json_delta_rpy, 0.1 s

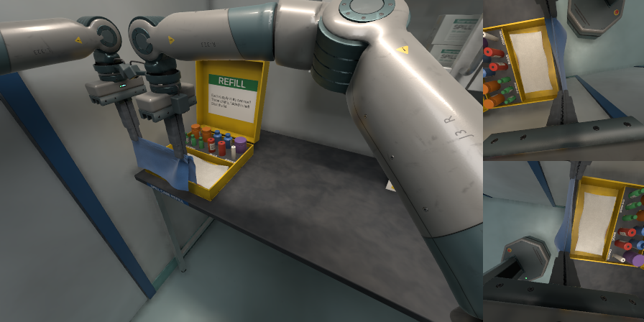R 582 146 189, 1 0 -100, 85 -53 0, 2. L 679 303 190, 0 0 -100, -85 53 0, 2. Base. Head -2 36. Camera 143 -1 480, 81 -3 -59, -4 -100 0

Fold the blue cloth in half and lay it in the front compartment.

{"right": {"position": {"x": -2.4, "y": 1.7, "z": 0.2}, "grip": 0.00}, "left": {"position": {"x": -2.6, "y": 1.5, "z": 0.1}, "grip": 0.00}}
